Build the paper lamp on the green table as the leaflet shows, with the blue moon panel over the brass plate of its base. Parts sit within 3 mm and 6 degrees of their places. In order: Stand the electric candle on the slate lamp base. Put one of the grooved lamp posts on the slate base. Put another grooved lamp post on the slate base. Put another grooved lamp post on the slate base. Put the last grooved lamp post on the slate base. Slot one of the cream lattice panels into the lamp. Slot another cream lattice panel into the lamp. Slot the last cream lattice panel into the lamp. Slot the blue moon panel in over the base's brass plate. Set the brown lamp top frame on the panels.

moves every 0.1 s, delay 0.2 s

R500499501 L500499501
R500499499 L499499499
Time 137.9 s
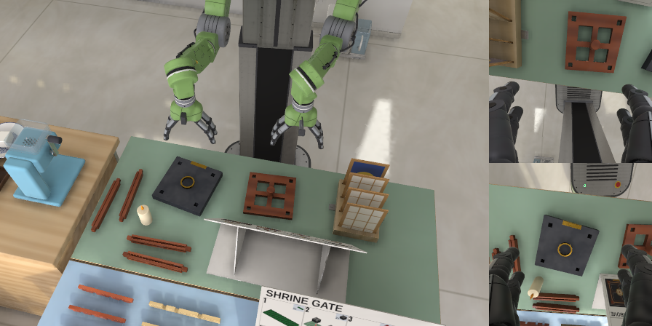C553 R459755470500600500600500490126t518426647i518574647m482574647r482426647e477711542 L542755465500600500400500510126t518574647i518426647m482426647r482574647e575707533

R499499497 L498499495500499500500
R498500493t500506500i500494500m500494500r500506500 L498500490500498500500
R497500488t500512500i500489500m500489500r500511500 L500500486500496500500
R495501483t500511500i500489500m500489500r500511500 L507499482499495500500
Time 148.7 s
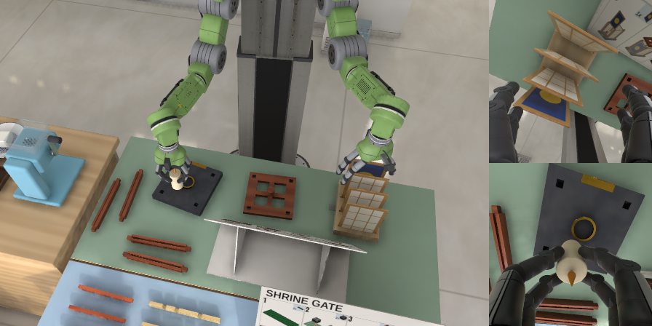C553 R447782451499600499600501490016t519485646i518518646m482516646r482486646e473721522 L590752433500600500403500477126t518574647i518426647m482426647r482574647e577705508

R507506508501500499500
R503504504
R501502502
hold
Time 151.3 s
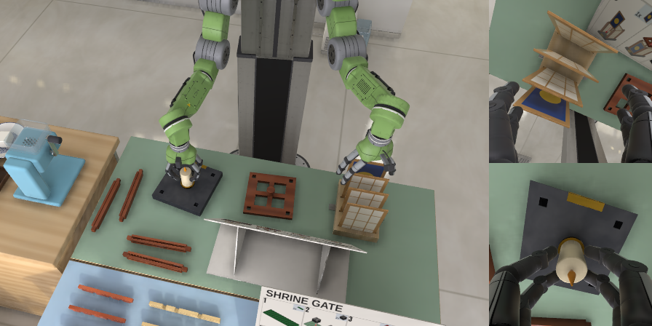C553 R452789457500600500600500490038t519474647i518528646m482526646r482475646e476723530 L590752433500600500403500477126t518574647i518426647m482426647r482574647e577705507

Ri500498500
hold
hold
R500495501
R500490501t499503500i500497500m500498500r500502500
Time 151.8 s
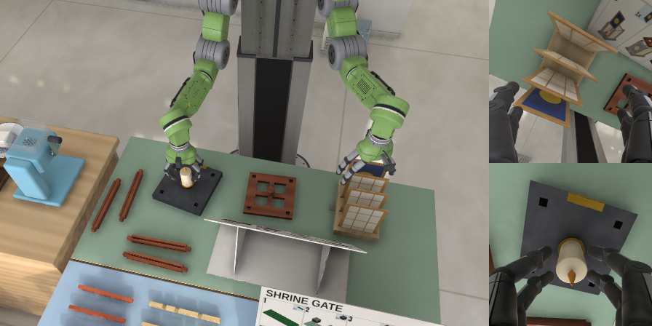C553 R452789457500600500600500490043t519470647i518530647m482530646r482470646e476723530 L590752433500600500403500477126t518574647i518426647m482426647r482574647e577705507

R500482501500501500500t499505500i500495500m500495500r500504500
R499474501500502500500r500504500
R494470501500503500500t500503500i500496500m500496500r500504500
R489472502500504500500t500503499i500497499m500497499
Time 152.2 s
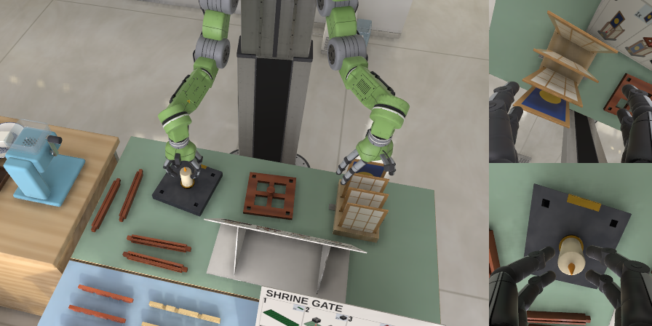C553 R452782457500600500599500489035t518475647i518526646m482526646r482473646e476721530 L590752433500600500403500477126t518574647i518426647m482426647r482574647e577705507

R479481502500505500500t500506498i500492498m500492498r500508498
R470492503501505500500t500501500i500499500m500499500r500501500
R460505504501504500500t500498501i500501501m500501501
R453516505500504500500
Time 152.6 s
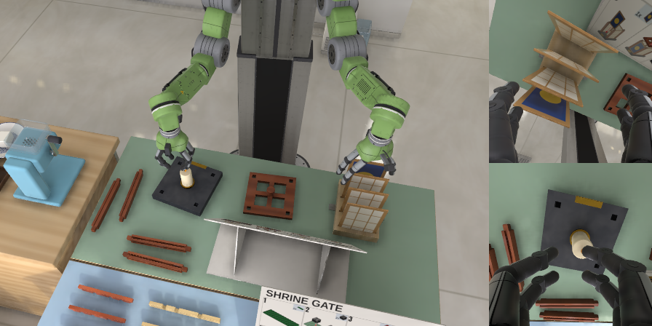C553 R445773457500600500599500483026t518479645i518521645m482521645r482478645e475719529 L590752433500600500403500477126t518574647i518426647m482426647r482574647e577705507

R449522506r500499501
R447523505500502501500i500501500
R446524505
R447524506
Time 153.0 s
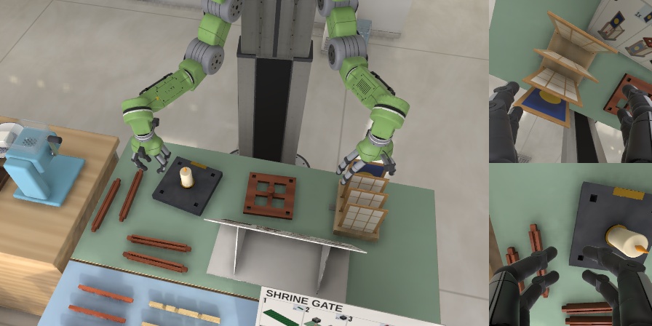C553 R422782459501600500597499478031t518476647i518523647m482523646r482476647e468721520 L590752433500600500403500477126t518574647i518426647m482426647r482574647e577705508

R450524505
R455523504
R464519504
R474515503
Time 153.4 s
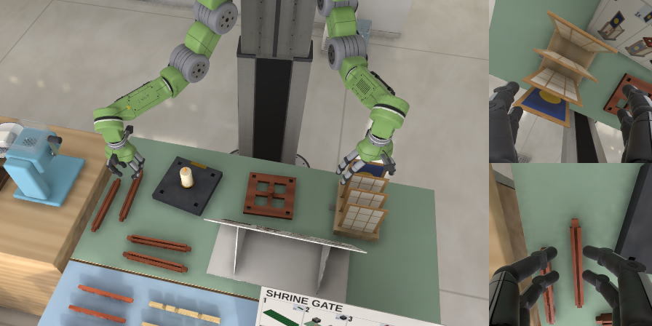C553 R402791461501600501597499477032t518476647i518524646m482523646r482476647e459720514 L590752433500600499403500477126t518574647i518426647m482426647r482574647e577705508

R484511502
R492507502
hold
hold
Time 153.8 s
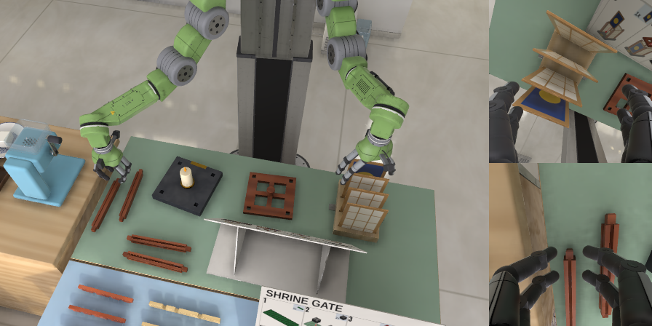C553 R391798462501600501597499477032t518476647i518524646m482523646r482476647e450719509 L589752433500600500403500477126t518574647i518426647m482426647r482574647e577705508

hold
hold
R500500500
hold
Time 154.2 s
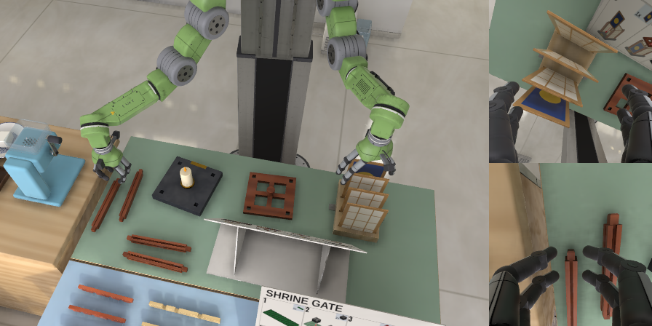C553 R391798462500600500597500477032t518476647i518524646m482523646r482476647e450719509 L590752433500600500403500477126t518574647i518426647m482426647r482574647e577705508

hold
hold
R502502501499501500500
R502507501
R502513502
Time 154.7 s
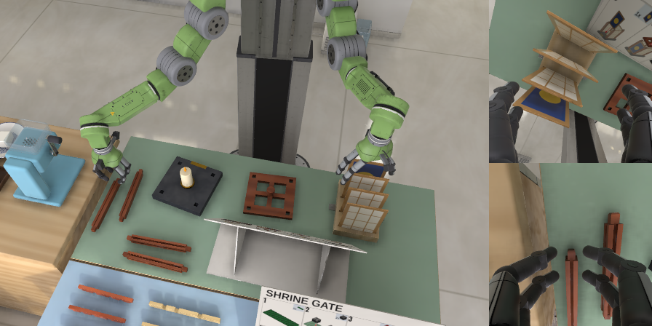C553 R391799461500600500597500477032t518476647i518524646m482523646r482476647e449719509 L590752433500600500403500477126t518574647i518426647m482426647r482574647e577705508

R501516502t500503500i500498500m500498500r500503500
R501514502t500505500i500495500m500495500r500505500
R501509501t500505500r500505500
Rt500505500i500495500m500495500r500505500
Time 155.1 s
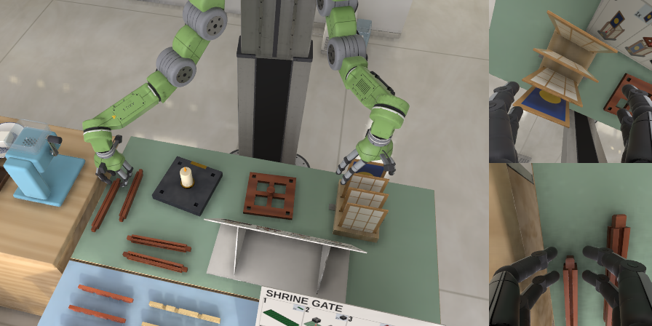C553 R391805462500600500597500476030t518477647i518523646m482523646r482477647e449720509 L590752433500600500403500477126t518574647i518426647m482426647r482574647e577705508

Rt500505500i500495500m500495500r500505500
R501500501t500505500i500495500m500495500r500505500
Rt500505500i500495500m500495500r500505500
Rt500505500i500495500m500501500r500501500
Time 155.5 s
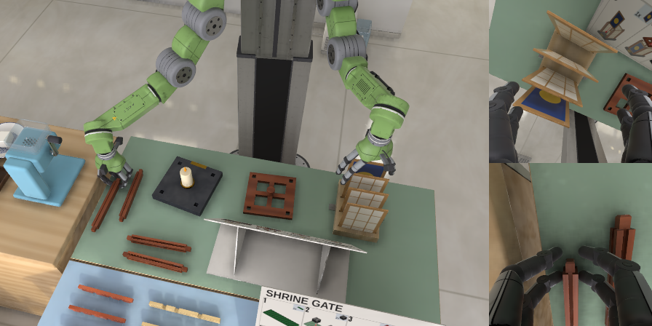C553 R392806462500600500597500476017t518484647i518517646m482517647r482483647e449720509 L590752433500600500403500477126t518574647i518426647m482426647r482574647e577705508

Rt500505500i500495500m500501500r500500499
Rt500505500i500495500r500500499
Rt500505500i500495500
Rt500505500i500495500
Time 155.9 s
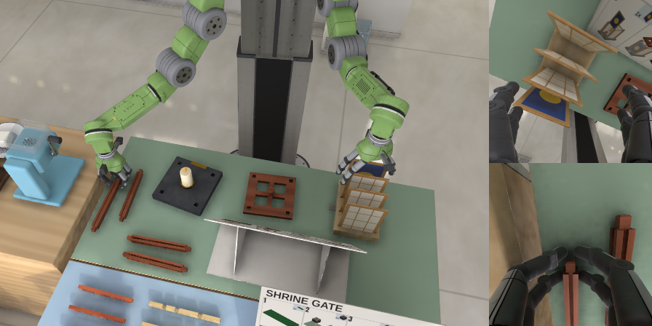C553 R392806462500600499597500476006t518490647i518511647m482517647r482483647e449720509 L590752433500600500403500477126t518574647i518426647m482426647r482574647e577705508

Ri500495500
Rt500502499i500497499m500495499r500504499
Rt500505497i500492496m500490497r500509497
Rt500508495i500488493m500485494r500514495
R500497501
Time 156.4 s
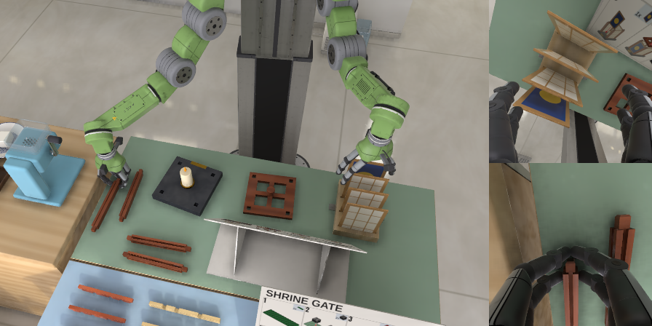C553 R392806462500600500597500477000t518494647i518507647m482516647r482483646e449720508 L590752433500600500403500477126t518574647i518426647m482426647r482574647e577705508

R500492501m500487495
R500482500
R501471500
R501462501
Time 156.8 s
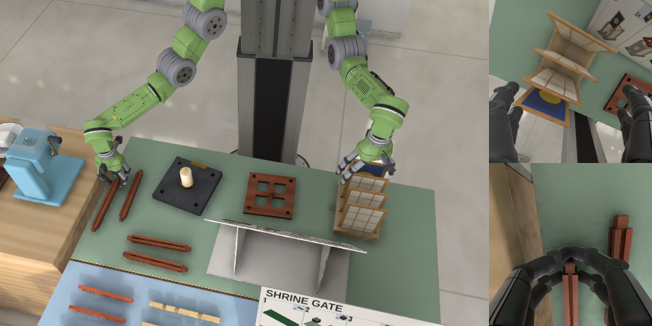C553 R391804462500600500597500476000t518495646i518506645m482515646r482484646e449720509 L590752433500600500403500477126t518574647i518426647m482426647r482574647e577705508

R501455501
R500450501e501487501
R500450501t500501500i500498499m500496499r500504499
R500450500t500500499i500499499
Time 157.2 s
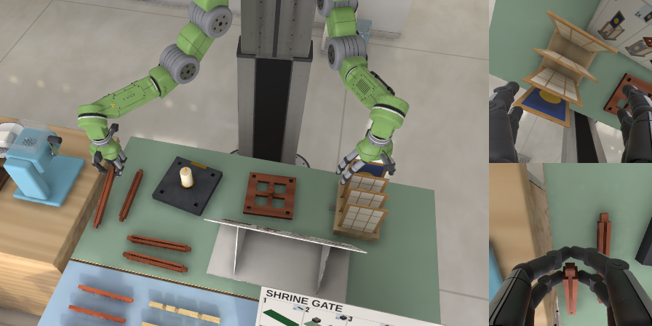C553 R392787462499600499597500476000t518495646i518506645m482515646r482484646e452719511 L590752433500600500403500477126t518574647i518426647m482426647r482574647e577705508

R501449500r500504499
R501452501
R500458501
R500467501
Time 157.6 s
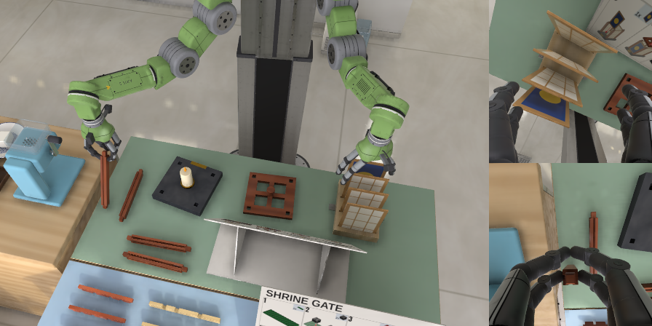C553 R392765462499600499597500477000t518493645i518507645m482516647r482483646e452713511 L590752433500600500403500477126t518574647i518426647m482426647r482574647e577704508

R500478500
R501488500i500497499
hold
hold
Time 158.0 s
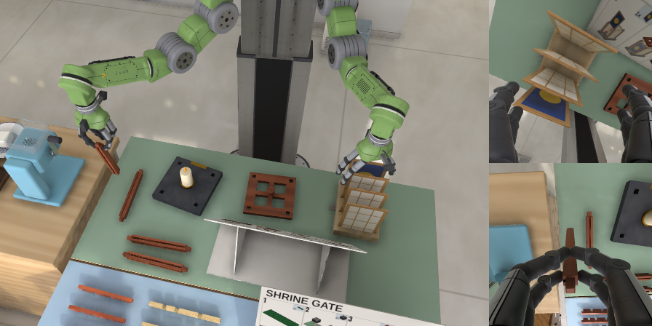C553 R392753462500600499597500476000t518493645i518507645m482516647r482483646e450707510 L590752433500600500403500477126t518574647i518426647m482426647r482574647e577704508

R500499501t500503500
hold
hold
hold
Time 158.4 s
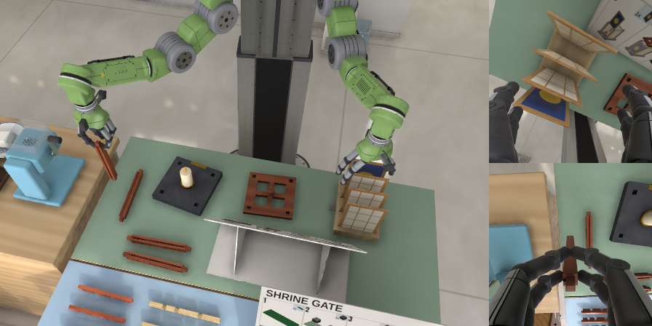C553 R392753462500600500597500477000t518494646i518507645m482516647r482483646e450707510 L590752433500600500403500477126t518574647i518426647m482426647r482574647e577704508

R501499502
hold
hold
hold
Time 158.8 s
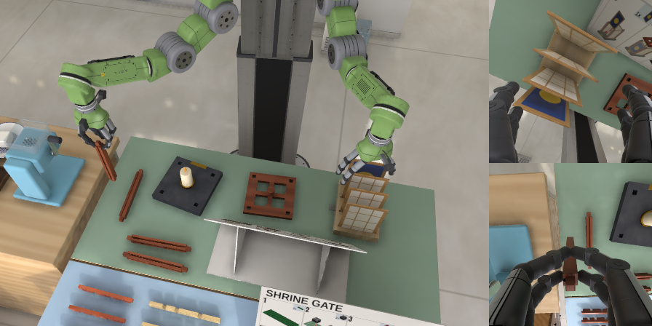C553 R392753462500600500597500477000t518494646i518507646m482516647r482483646e450707510 L590752433500600500403500477126t518574647i518426647m482426647r482574647e577704508

hold
hold
hold
hold
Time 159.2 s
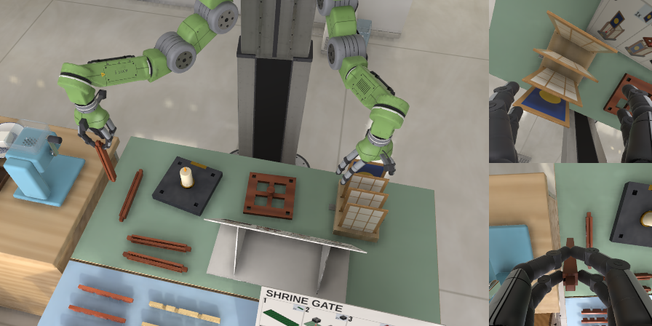C553 R392753462500600500597500477000t518494646i518507646m482516647r482483646e450707510 L590752433500600500403500477126t518574647i518426647m482426647r482574647e577704508

hold
hold
hold
hold
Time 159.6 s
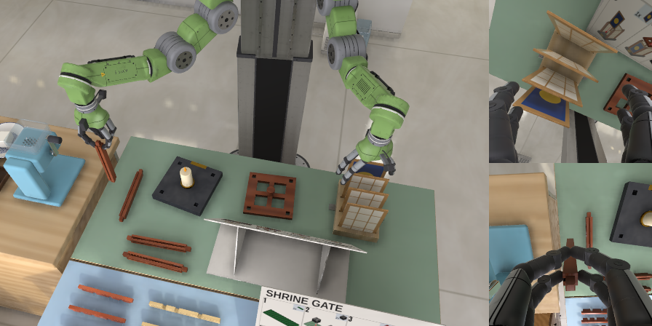C553 R392753462500600500597500477000t518494646i518507646m482516647r482483646e450707510 L590752433500600500403500477126t518574647i518426647m482426647r482574647e577704508

hold
hold
R503498500500502500500
R507498498500505500500
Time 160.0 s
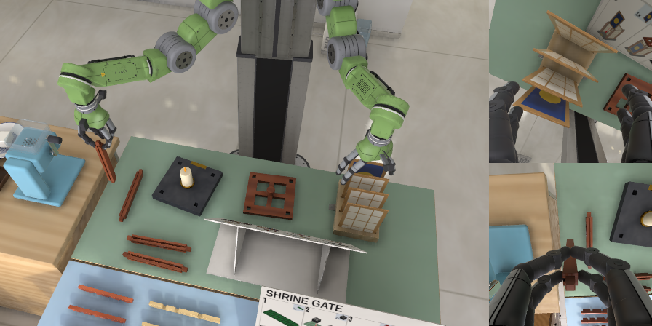C553 R392753462500600500597500477000t518494646i518507646m482516647r482483646e450707510 L590752433500600500403500477126t518574647i518426647m482426647r482574647e577704508

R514498496500508500500
R521498494500512500500
R528496490500517500500
R535497487500521500500
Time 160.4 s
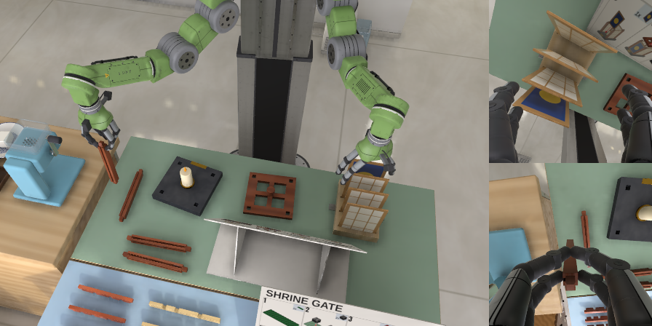C553 R397752460500600500594500465000t518494646i518507646m482516647r482483646e453708510 L590752433500600500403500477126t518574647i518426647m482426647r482574647e577704508

R542496484500525500500
R548496482500529500500
R552495481500532499500e518500502
R554495480500533499500e518495502
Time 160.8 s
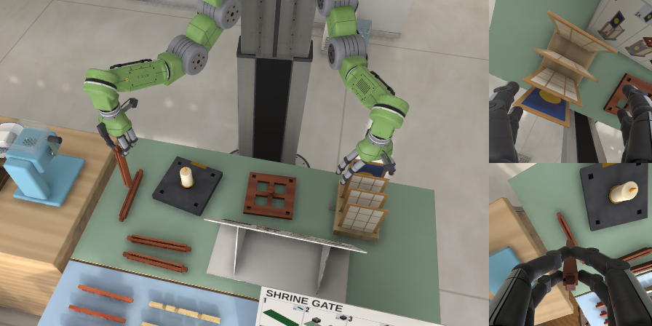C553 R412751454499600500578501437000t518494646i518507646m482516647r482483646e459710511 L590752433500600500403500477126t518574647i518426647m482426647r482574647e577704508

R555495479500534499500e516494500
R555496479499534499500e514495498
R553497480499534499500e512496496
R551498481500533499500e510499492
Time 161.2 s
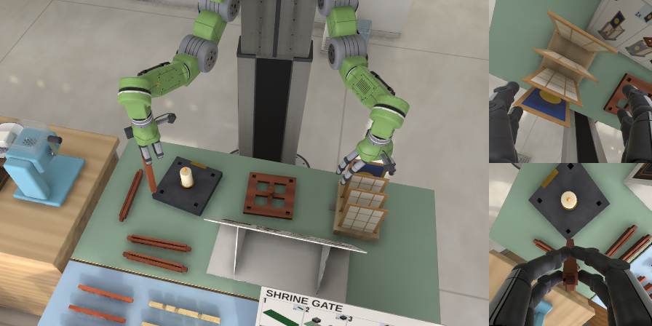C553 R436749445499600500538501407000t518494646i518507646m482516647r482483646e466709512 L590752433500600500403500477126t518574647i518426647m482426647r482574647e577704508

R545501483500530499500e509501491
R539504485499528499500e508502492
R531504488499524499500
R525505491499519499500
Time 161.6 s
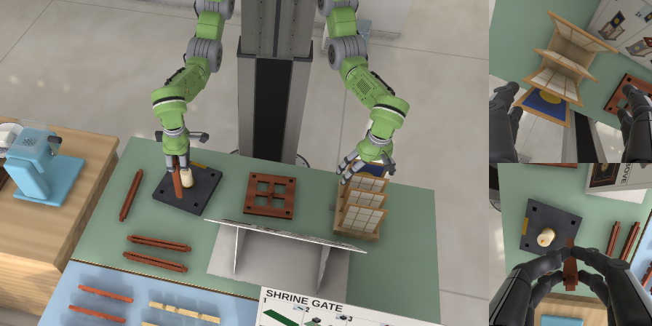C553 R457749437499600501491500400000t518494646i518507646m482516647r482483646e471709509 L590752433500600500403500477126t518574647i518426647m482426647r482574647e577705508

R517506494499514500500
R511507497500510500500
R505506499500506499500
R501504500499503499500
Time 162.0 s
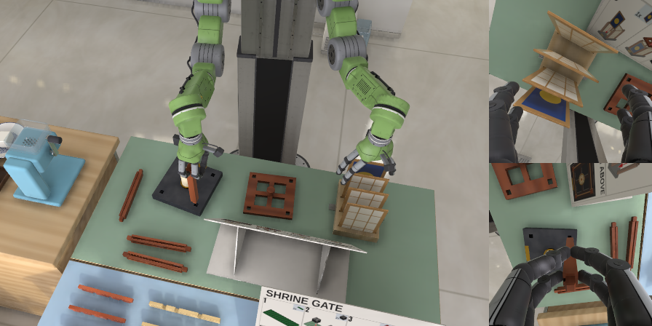C553 R466752433499600500465500406000t518494646i518507646m482516647r482483646e474711507 L590752433500600500403500477126t518574647i518426647m482426647r482574647e577705508

hold
hold
R500500502500500500500
hold
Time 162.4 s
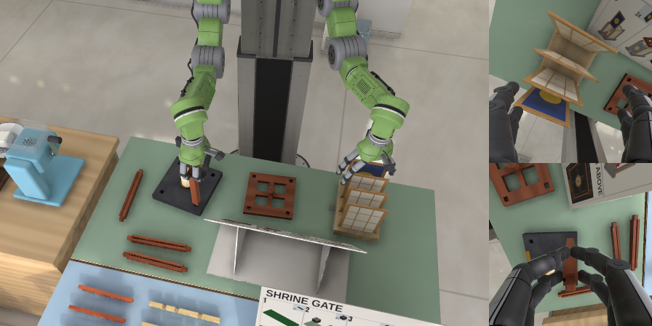C553 R467754432500600500461500408000t518494646i518507646m482516647r482483646e474713506 L590752433500600500403500477126t518574647i518426647m482426647r482574647e577705508

hold
hold
hold
hold
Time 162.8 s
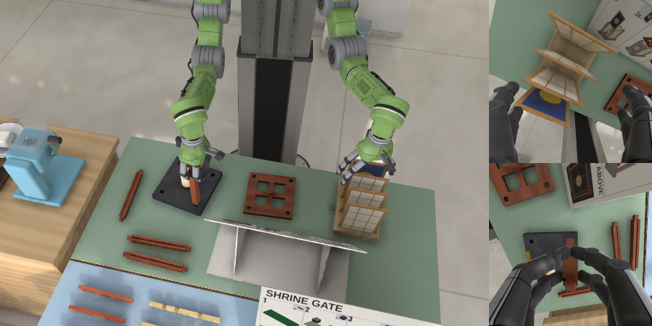C553 R467754433500600500461500408000t518494646i518507646m482516647r482483646e474713507 L590752433500600500403500477126t518574647i518426647m482426647r482574647e577705508

R499500501
R499501502
R499501502
hold
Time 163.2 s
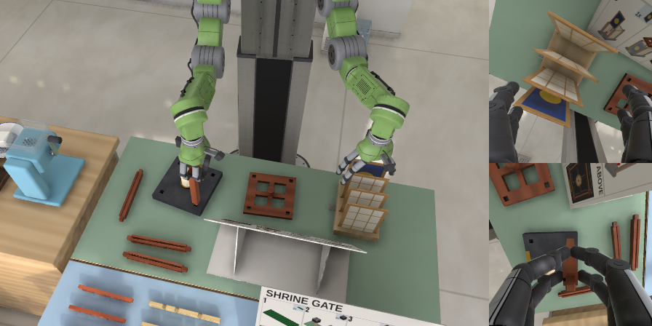C553 R467754433500600500461500408000t518494646i518507646m482516647r482483646e474713507 L590752433500600500403500477126t518574647i518426647m482426647r482574647e577705508

R499501501
R499502502
R499504502
R500506501
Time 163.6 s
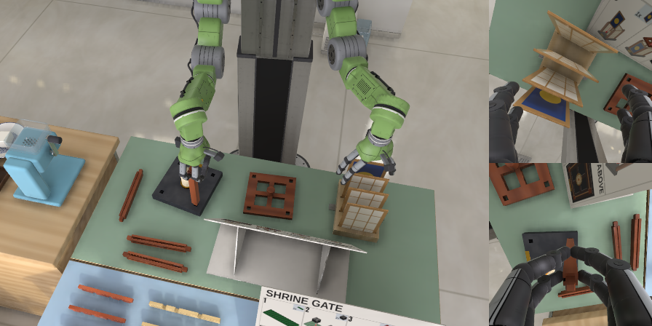C553 R467755433500600500461500408000t518494646i518507646m482516647r482483646e474713507 L590752433500600500403500477126t518574647i518426647m482426647r482574647e577705508

R499507501
R499508502
R499506502
R499504501
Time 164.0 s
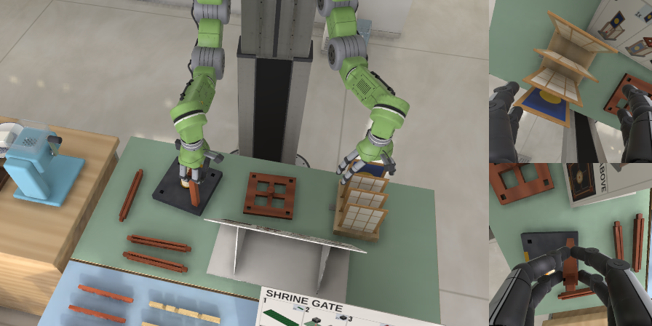C553 R466758433500600500461500408000t518494646i518507646m482516647r482483646e474715507 L590752433500600500403500477126t518574647i518426647m482426647r482574647e577705508

R499501501
hold
hold
hold
Rt500500499i500498499m500497498r500503498
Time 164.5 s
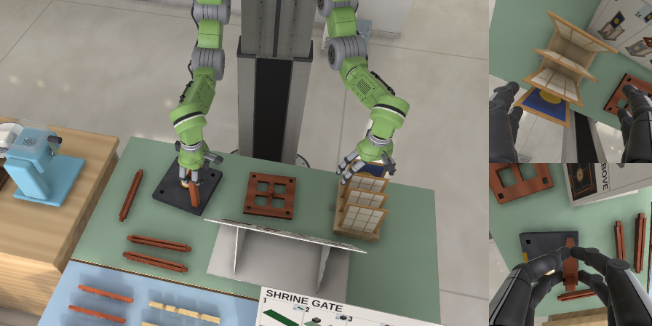C553 R466759433500600500461500408000t518494646i518507646m482516647r482483646e474716508 L590752433500600500403500477126t518574647i518426647m482426647r482574647e577705508

Rt500493500i500506500m500501499r500499499
Rt500485501i500514501m500506500r500494500
Rt500484501i500516501m500508501r500493501
Rr500494501
Rm500504500
hold
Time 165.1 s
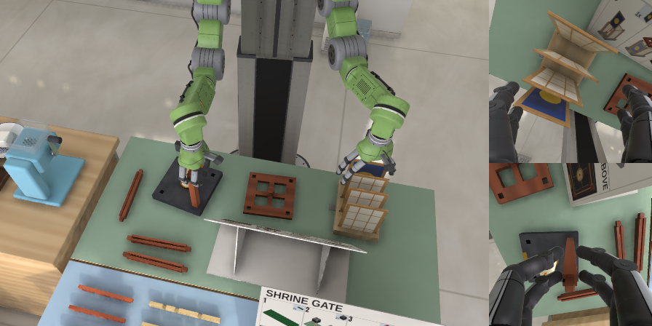C553 R466759433500600500461500408025t518479647i518520646m482521647r482478647e474716508 L590752433500600500403500477126t518574647i518426647m482426647r482574647e577705508

hold
hold
hold
hold
